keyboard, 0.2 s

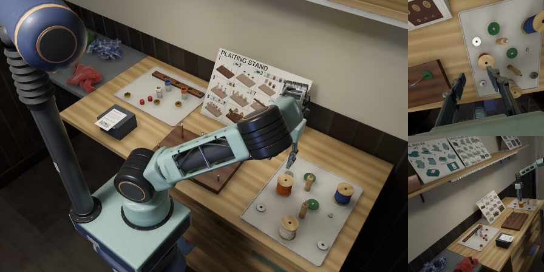R 250 941 835, -1 100 0, 83 1 -56, 58. Base. Camera 1103, -1 71 71, 100 1 0

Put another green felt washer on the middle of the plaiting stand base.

> d44 s30
